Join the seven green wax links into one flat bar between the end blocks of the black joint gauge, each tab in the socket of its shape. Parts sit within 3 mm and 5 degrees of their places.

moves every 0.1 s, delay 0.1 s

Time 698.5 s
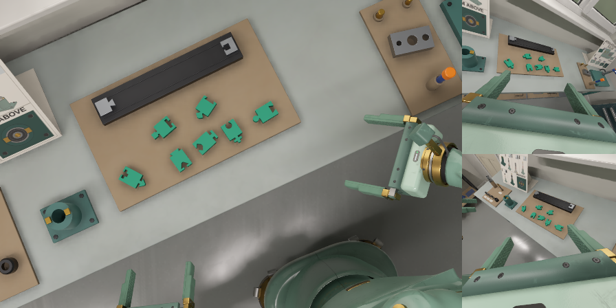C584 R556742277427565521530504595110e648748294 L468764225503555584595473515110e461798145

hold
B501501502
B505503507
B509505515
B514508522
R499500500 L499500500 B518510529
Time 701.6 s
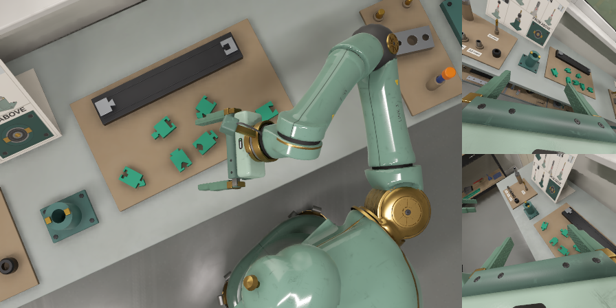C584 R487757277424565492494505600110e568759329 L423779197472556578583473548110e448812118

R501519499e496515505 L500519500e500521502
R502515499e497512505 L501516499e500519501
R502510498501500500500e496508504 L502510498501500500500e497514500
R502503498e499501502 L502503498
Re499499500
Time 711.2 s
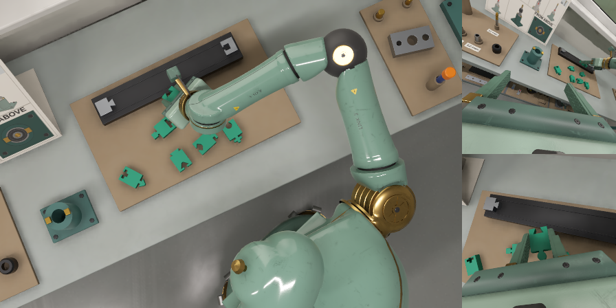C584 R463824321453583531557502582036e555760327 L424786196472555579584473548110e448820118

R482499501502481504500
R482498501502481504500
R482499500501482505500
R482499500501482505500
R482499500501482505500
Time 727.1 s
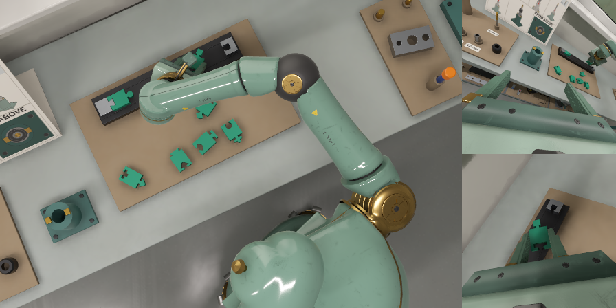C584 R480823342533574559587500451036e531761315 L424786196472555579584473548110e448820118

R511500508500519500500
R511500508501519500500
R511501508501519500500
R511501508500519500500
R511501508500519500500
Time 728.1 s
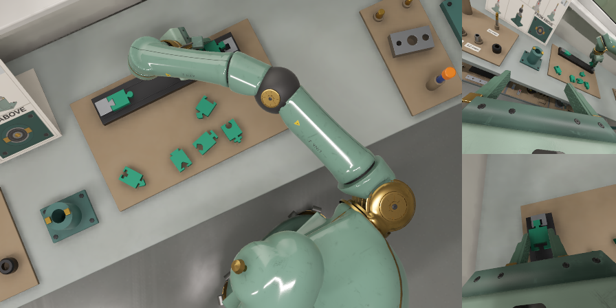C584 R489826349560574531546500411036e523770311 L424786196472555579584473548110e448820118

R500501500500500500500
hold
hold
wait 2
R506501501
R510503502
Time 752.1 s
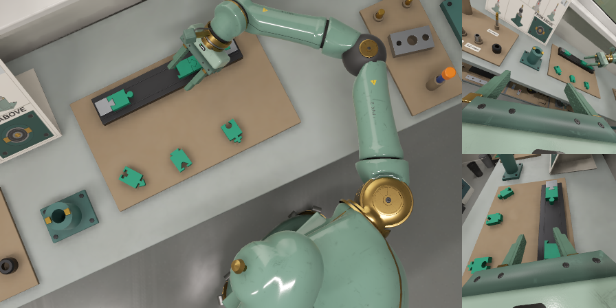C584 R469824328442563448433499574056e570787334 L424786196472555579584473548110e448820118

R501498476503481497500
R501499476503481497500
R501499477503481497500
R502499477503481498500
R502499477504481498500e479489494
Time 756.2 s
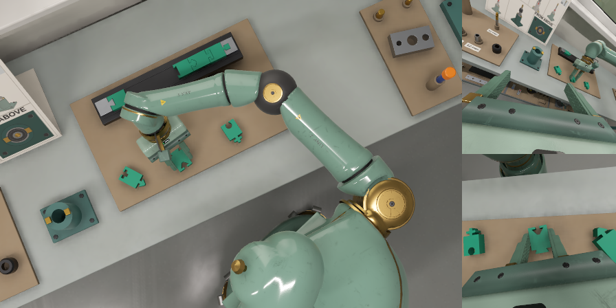C584 R470838282533584456420500440036e523778312 L424786196472555579584473548110e448820118

R501499499500500500490
R500499500500500500490
hold
hold
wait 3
R501492499
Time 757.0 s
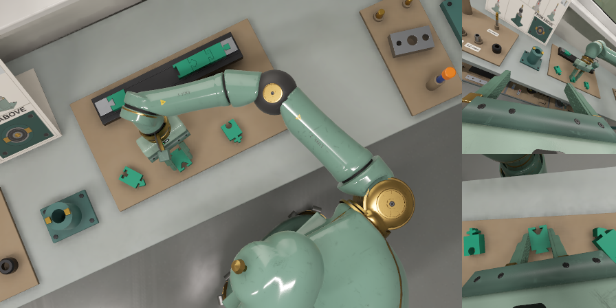C584 R470838282533584456420500440036e523778312 L424786196472555579584473548110e448820118

R501484500500501500500
R499476505500506500500
R497473511500512500500
R496479515500516500500
R496487516499518500500
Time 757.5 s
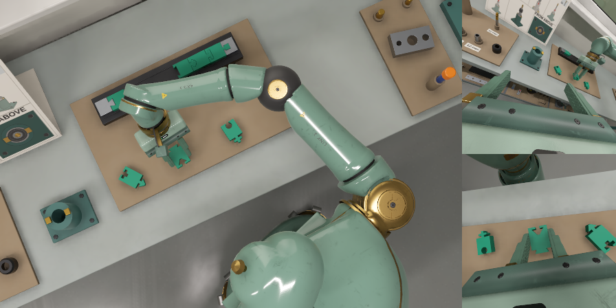C584 R469828285527584453414500450036e527773315 L424786196472555579584473548110e448820118

R495493517499519500500
R495494517500520500500
R495495517500520500500
R496496518500519501500
R496496519500519501500
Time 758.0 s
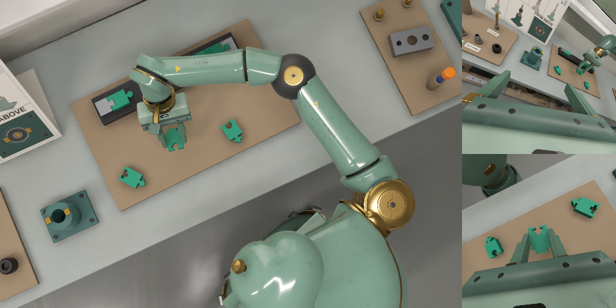C584 R466825294509584446401500483036e535774321 L424786196472555579584473548110e448820118

R495496518500519500500
R495497518500519500500
R496497519500519500500
R496497520500519501500
R496498520501519501500
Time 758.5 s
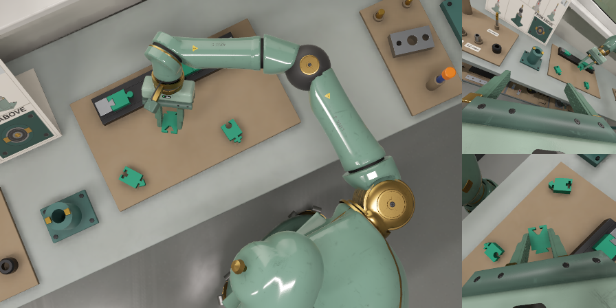C584 R464823304490584446402500519036e542776326 L424786196472555579584473548110e448820118

R496499520501519500500
R496499520500519500500
R496499520500519500500
R496499520500519500500e512498505
R496499520500519501500
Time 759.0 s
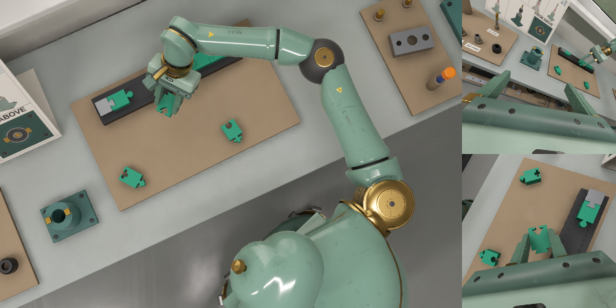C584 R461823315472584453414500551036e549776329 L424786196472555579584473548110e448820118

R496500521500519501500
R497500521500519500500
R497501521500519500500
R497502521501519500500
R497503520501518500500
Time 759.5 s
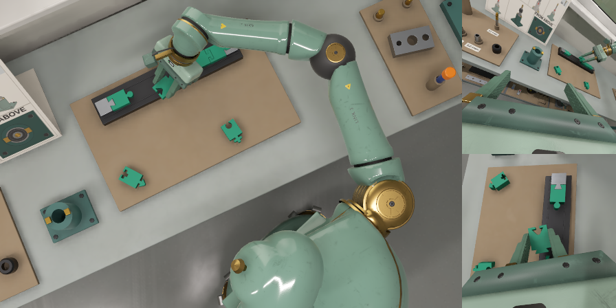C584 R459824326458584466437500578036e554777331 L424786196472555579584473548110e448820118

R498505517500515500500
R499507511500510501500
R499506506500505501500
R500504502
hold
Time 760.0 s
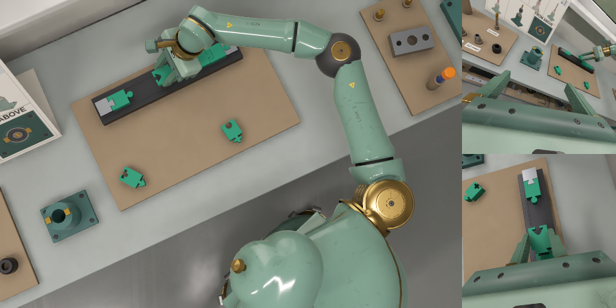C584 R458827333451584475454500589036e556779331 L424786196472555579584473548110e448820118

hold
hold
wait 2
R504501501500500499500
R507503502500501499500
R506504502
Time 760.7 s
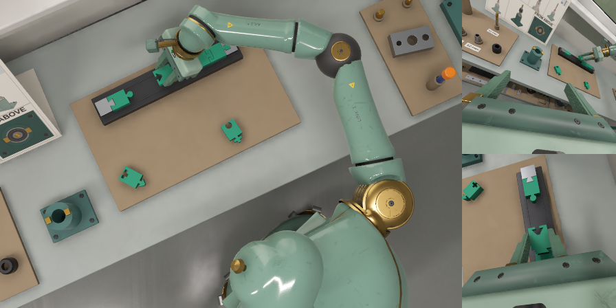C584 R459827333452584475454501589036e556779331 L424786196472555579584473548110e448820118

R503505501
R501504500
R501504500
R501503500
R500503500
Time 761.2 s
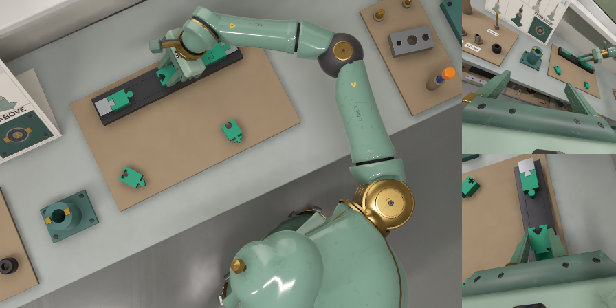C584 R460830334452584475455501589036e557780332 L424786196472555579584473548110e448820118

hold
hold
hold
R501503500
R500506500
R500506500
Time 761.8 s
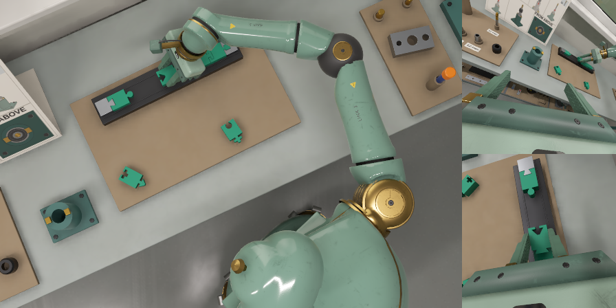C584 R460832334452584475455501589036e557781332 L424786196472555579584473548110e448820118

R500504499
R501502499
hold
hold
R500501500500500500516
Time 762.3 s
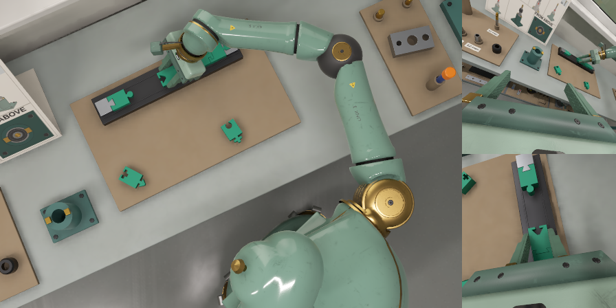C584 R460833334452584475455501589036e557782332 L424786196472555579584473548110e448820118

hold
hold
hold
hold
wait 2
R500489499501500500504
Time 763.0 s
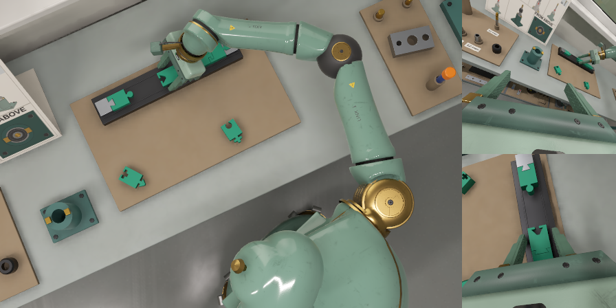C584 R460834334452584475455501589052e557782332 L424786196472555579584473548110e448820118

R499480496501502500500
R495477483500507501500
R490482470499513502500
R486488463499516503500
R485493460499517504500
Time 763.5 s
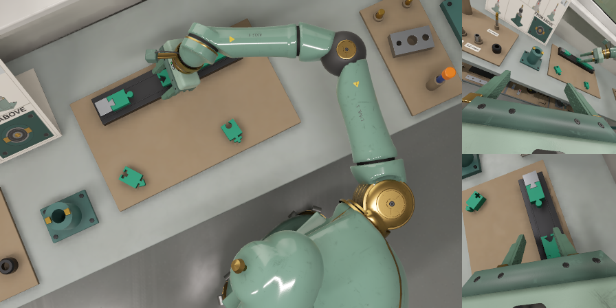C584 R457825325448583482467500594056e558777332 L424786196472555579584473548110e448820118

R486497460499517504500
R486498460499518504500
R485499460499518503500e479488491
R486501460499518503500e473488488
R486502461499517503500
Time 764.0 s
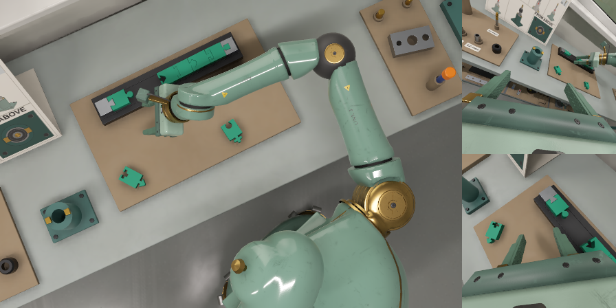C584 R448824302439579502502499600056e549771328 L424786196472555579584473548110e448820118

R486504462500517503500
R486505462500518503500
R486506461500518503500
R487507461501518503500
R488508463501517503500
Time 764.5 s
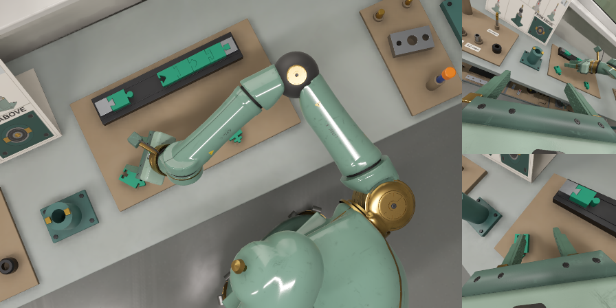C584 R441828282439576522534500594056e528769315 L424786196472555579584473548110e448820118

R491506472501512503500
R495504482500507501500
R498502492500504500500
hold
hold
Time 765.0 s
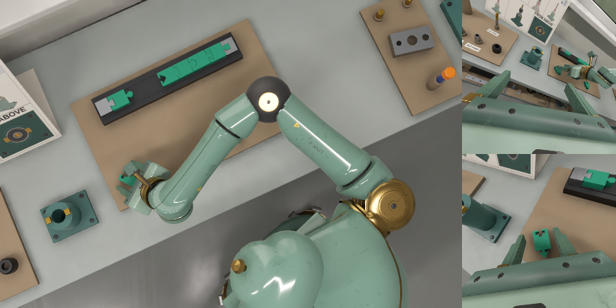C584 R438830273441575531546500589056e519769306 L424786196472555579584473548110e448820118

hold
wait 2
R500504500
R500508500
R500511500
R500511500501500501500
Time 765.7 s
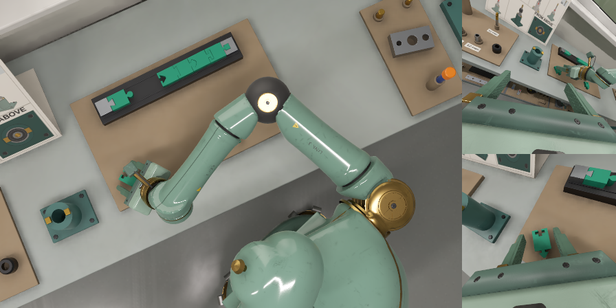C584 R438832273441575531546500589056e519771307 L424786196472555579584473548110e448820118

R499512500
R500511500
R500508501
R500504500
hold
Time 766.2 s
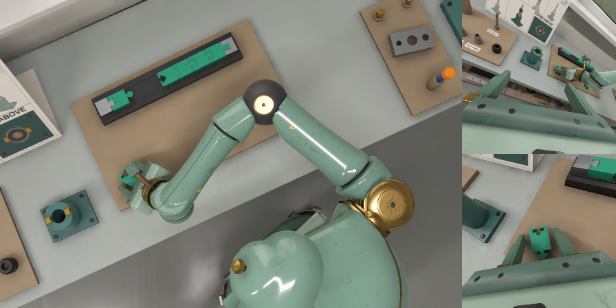C584 R437838274440574531546499589056e518774306 L424786196472555579584473548110e448820118

hold
R501500500500499500460
R501500500500499500460
R501499500500500500460
R500499500500500500490
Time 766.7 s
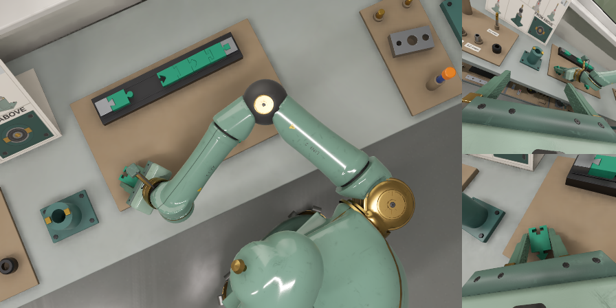C584 R437838274440574531545499589036e518775306 L424786196472555579584473548110e448820118

R500499499500500500490
R500499500500500500490
R501499500
hold
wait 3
R500492499
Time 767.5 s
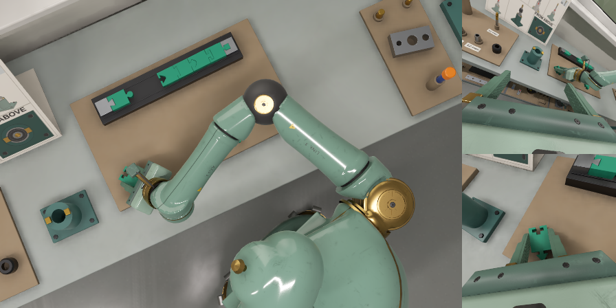C584 R437838274440574531545499589036e518774307 L424786196472555579584473548110e448820118

R500484501
R501475507500496500500e511484509
R502470516500492500500e520483517
R503475526499487500500e529491526
R504484532500483500500
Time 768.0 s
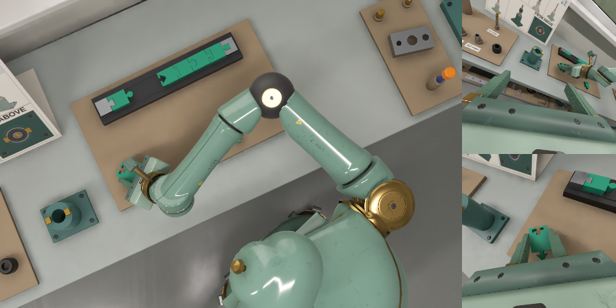C584 R438827278438574526538499593036e526768313 L424786196472555579584473548110e448820118

R505491536500482501500
R506493537500482501500
R507494537500481500500
R507495537500481499500
R507497537500482500500
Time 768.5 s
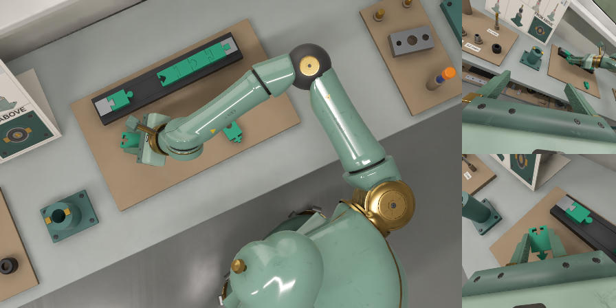C584 R440823295433574506508500600036e541771324 L424786196472555579584473548110e448820118

R507499537500482500500
R508499537500481500500
R508500537500481500500
R508502537500481500500
R508504535500482500500
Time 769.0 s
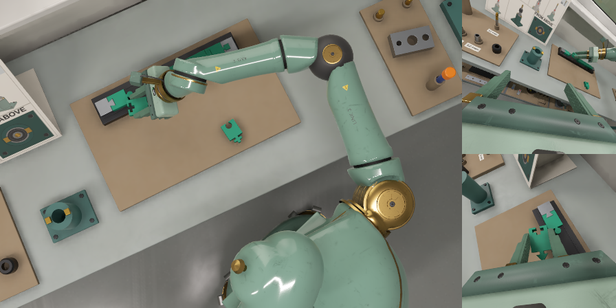C584 R444823317436574481472500596036e552779330 L424786196472555579584473548110e448820118

R506507525500486501500
R504509515501491501500
R502507507501495500500
R501503502
hold
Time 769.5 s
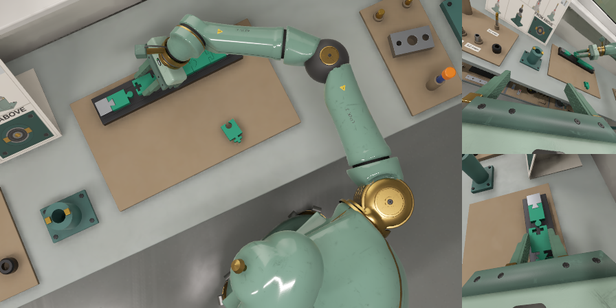C584 R446826327440574469454501589036e550783330 L424786196472555579584473548110e448820118

hold
hold
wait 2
R504501501
R508503503
R508504503
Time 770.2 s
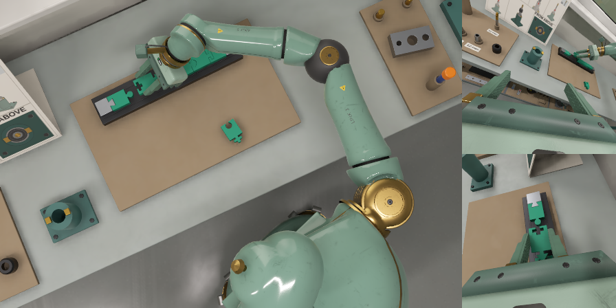C584 R448827328440574469454500589036e552784330 L424786196472555579584473548110e448820118

R506503502
R503503500500501500500
R502503500
R501503500
R500504500
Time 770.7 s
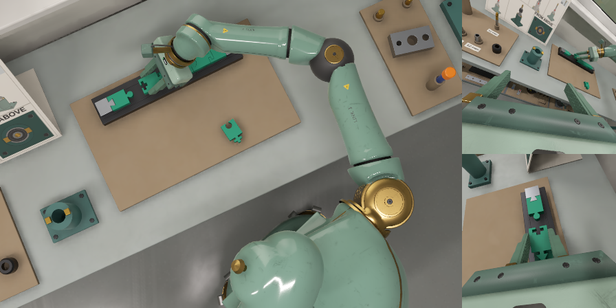C584 R449829328440574469455500589036e554785331 L424786196472555579584473548110e448820118

R500504499
R500503499
hold
R500500500
hold
hold
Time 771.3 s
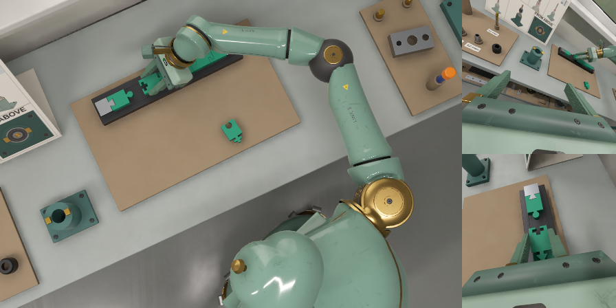C584 R449831328440574469455500589036e553786331 L424786196472555579584473548110e448820118

hold
R501502500
R501505500
R500506500
R500505500
hold
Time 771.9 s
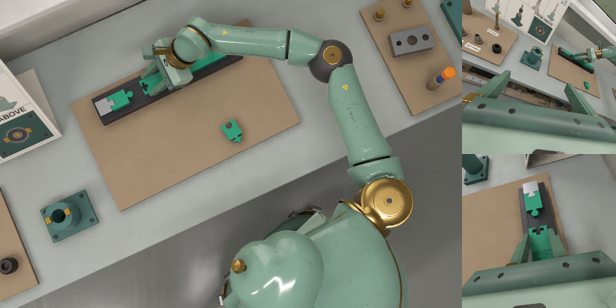C584 R449833328440574469455500589036e553787331 L424786196472555579584473548110e448820118

hold
hold
R501501500500499500516
hold
hold
R500499499
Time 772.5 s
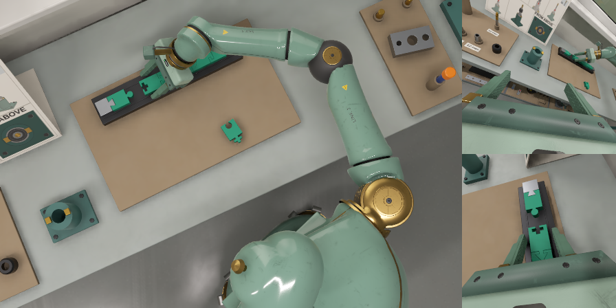C584 R449834329440573469454500589052e553787331 L424786196472555579584473548110e448820118

hold
hold
hold
R501489499501501499504
R504479498501503499500
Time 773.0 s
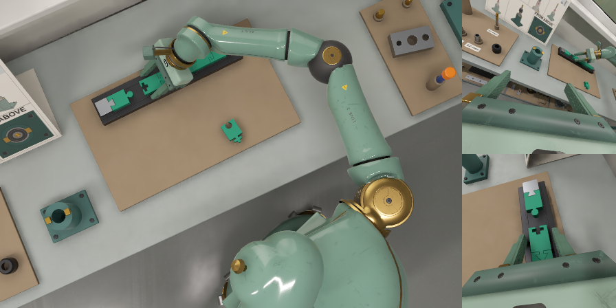C584 R449833328440574469454500589055e553787331 L424786196472555579584473548110e448820118

R511478495501509498500
R518483491500515497500
R521489490500518497500
R522494489501518497500
R522497489501518496500
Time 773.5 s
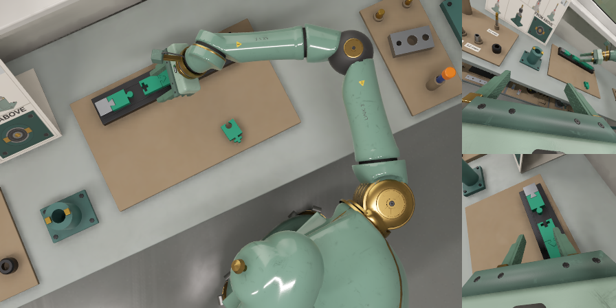C584 R457825325438577484476500597056e562778333 L424786196472555579584473548110e448820118

R522498489500518495500
R522499489499519496500
R523500489499519496500e508484498
R523500489499518495500
R522500488499519495500
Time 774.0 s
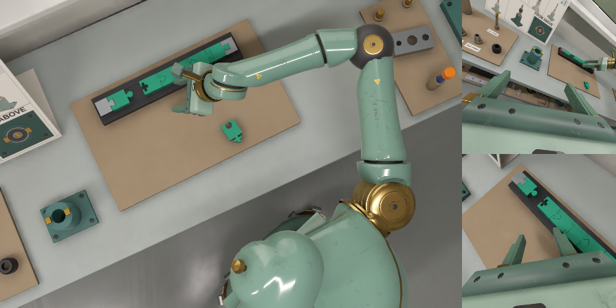C584 R469824319442581505509500600056e570770333 L424786196472555579584473548110e448820118

R523502488499519496500
R523503489499518496500
R523503489498519496500
R523503488498519496500
R524504487498518495500
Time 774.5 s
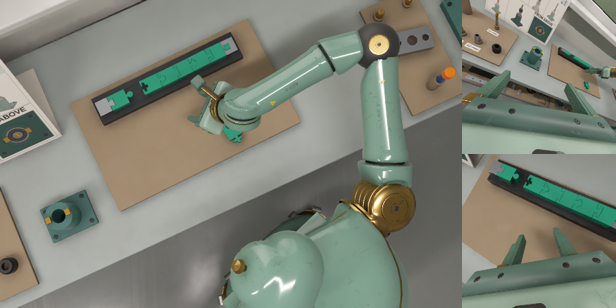C584 R482826313454586523546501589056e571764332 L424786196472555579584473548110e448820118

R524505487497518495500
R523505487497519496500
R524506487497519496500e492492497
R524507487497518496500
R523507487497517496500
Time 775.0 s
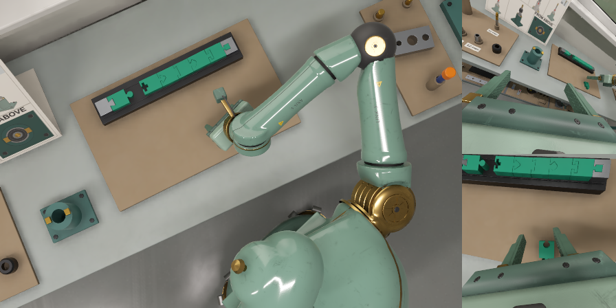C584 R495829306469590532573501568056e568761331 L424786196472555579584473548110e448820118

R518506490498514497500
R512504493498509498500
R506502496
R502500499500501499500
hold
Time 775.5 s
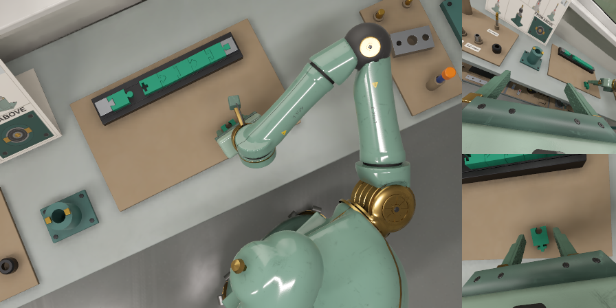C584 R501831303477591534582500557056e566761330 L424786196472555579584473548110e448820118

hold
hold
R500504499
R500509499
R500511499499500500500
R500511499
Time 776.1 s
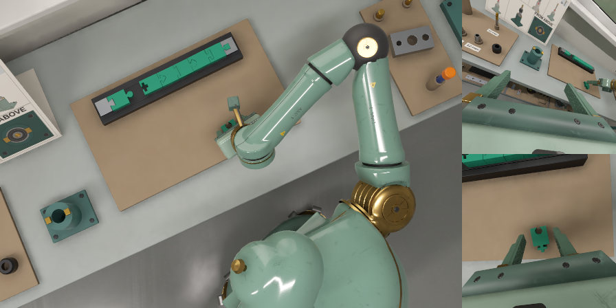C584 R500833303477591534582499557056e565763331 L424786196472555579584473548110e448820118

R500512499500501500500
R500511499
R500508499
R500504500
hold
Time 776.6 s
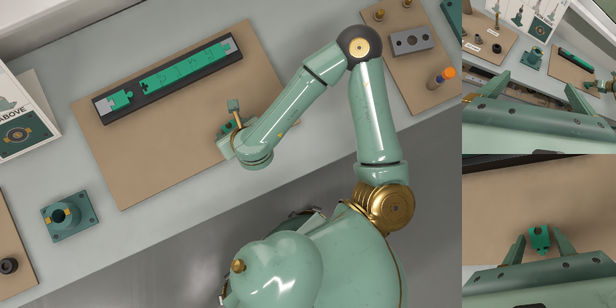C584 R500838303478591534583499556056e563766331 L424786196472555579584473548110e448820118

hold
R500500499500500500460
R500500499500500500460
R501499500500500500460
R501500500500500500490
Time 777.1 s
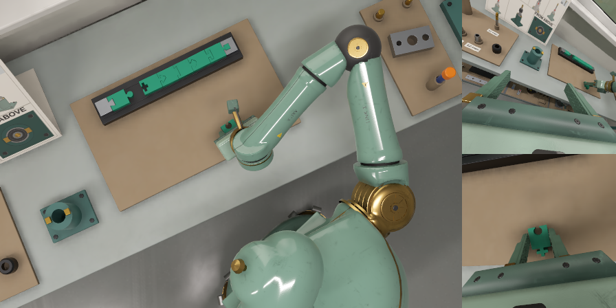C584 R500839303478591534583499556036e563766331 L424786196472555579584473548110e448820118

R500500500500500500490
R500499499500500500490
hold
hold
hold
R500500500
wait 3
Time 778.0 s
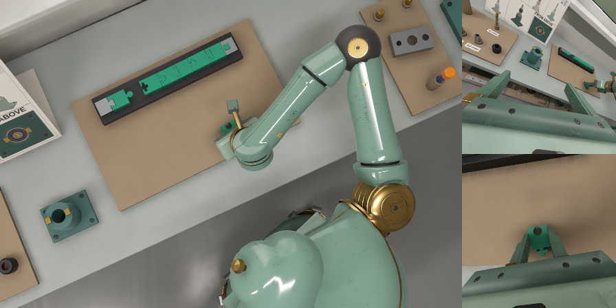C584 R500839303478591534583499556037e563766331 L424786196472555579584473548110e448820118

R501492500
R499483500500499501500
R492475502500495501500
R485472505500490500500
R478478508500485500500e504489497
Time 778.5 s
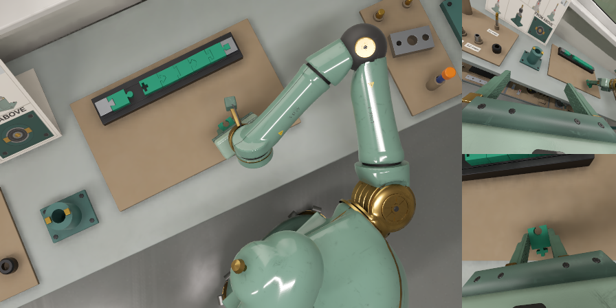C584 R497830304475591532578500562037e565761330 L424786196472555579584473548110e448820118

R473487509500482500500
R472492509500481500500
R472493509500481500500
R472494510500481501500
R472495510500481501500
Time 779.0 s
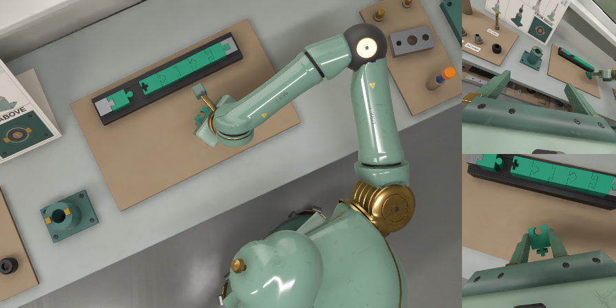C584 R482825309466592521553500585037e564761330 L424786196472555579584473548110e447820118

R473496510500481501500
R473497510500481501500
R473497510500481501500
R473498510501481500500
R474498510501481500500
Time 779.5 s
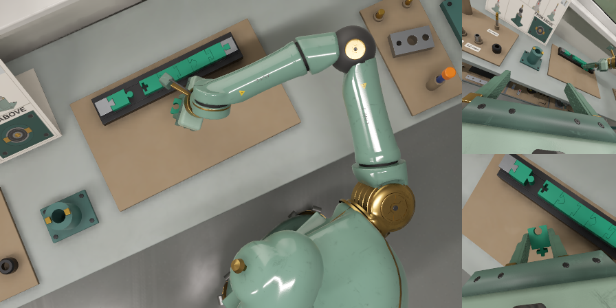C584 R467823314461592508520500598037e558764330 L424786196472555579584473548110e447820118

R474499510500481501500
R474499510500481501500
R474500510500481500500
R474500510501481500500
R474501510501481501500
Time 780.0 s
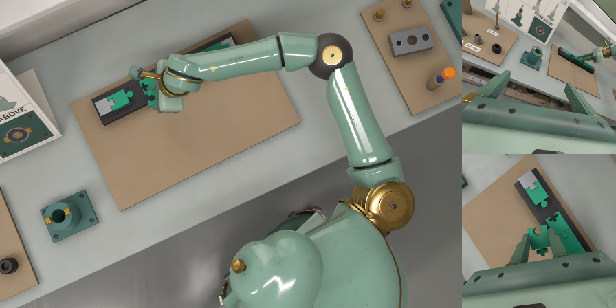C584 R452824320461592493484500599037e547769327 L424786196472555579584473548110e447820118

R475502510500481501500
R476504509500481500500
R481506507501485500500
R487507505501490501500
R494506503500495501500
